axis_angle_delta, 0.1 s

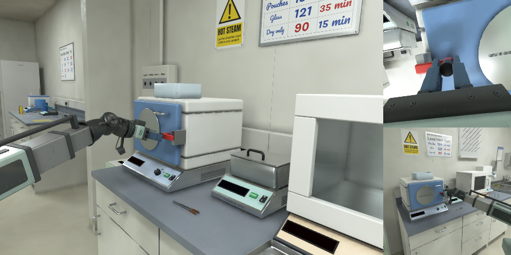R 441 738 1078, 67 67 -32, -71 71 0, 24. Camera 664 -285 1276, -8 99 -15, 100 8 2

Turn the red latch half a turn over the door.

position: -0.1 0.1 0.6; rotation: 0.58 -0.79 0.20 0.7; gripper: 2.2
